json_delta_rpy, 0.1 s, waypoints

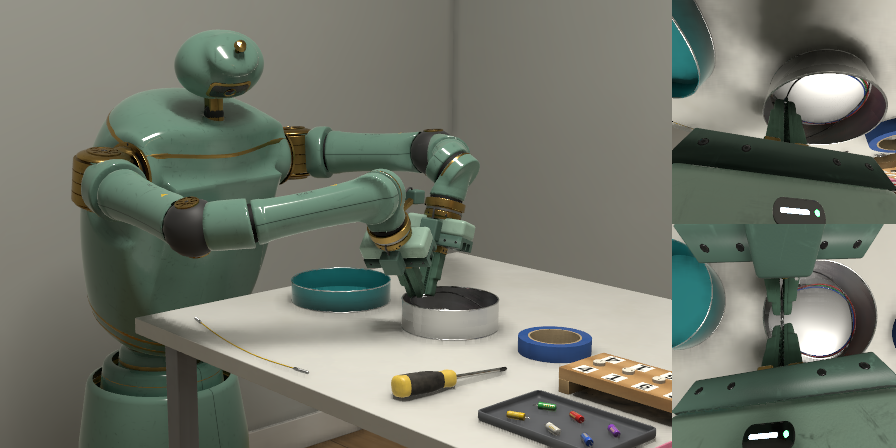R 657 6 65, -6 56 -83, 95 28 11, 4. L 651 48 57, 1 -35 -94, 99 14 -4, 4. Camera 1760 -1430 524, -65 73 -19, 75 66 -1

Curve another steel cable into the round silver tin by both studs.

{"right": {"position": {"x": -1.2, "y": 0.1, "z": -17.4}, "rotation": {"roll": -1.1, "pitch": -0.1, "yaw": -0.5}, "grip": 0.12}, "left": {"position": {"x": -0.3, "y": -0.7, "z": -17.2}, "rotation": {"roll": 1.1, "pitch": 0.2, "yaw": 0.0}, "grip": 0.12}}
